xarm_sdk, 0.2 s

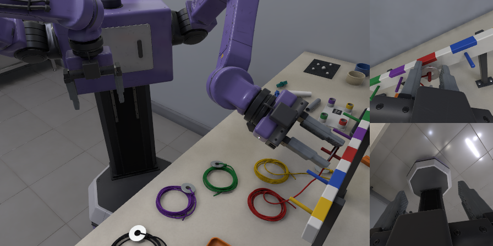R 350 -79 160, 0 0 -100, 0 -100 0, 94. L 693 294 189, 74 59 -31, 34 -73 -59, 34. Camera 968 -48 525, -77 23 -60, 29 96 0
right.set_servo_cartesian([349.9, -79.1, 159.9, 180.0, 0.0, 0.0])
right.set_gripper_position(850)
left.set_servo_cartesian([693.5, 294.3, 189.5, -117.5, -48.3, -30.3])
left.set_gripper_position(311)

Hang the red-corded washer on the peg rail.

right.set_servo_cartesian([349.8, -79.1, 159.9, 180.0, 0.0, 0.0])
left.set_servo_cartesian([693.2, 294.5, 189.2, -117.5, -48.3, -30.3])
left.set_gripper_position(291)
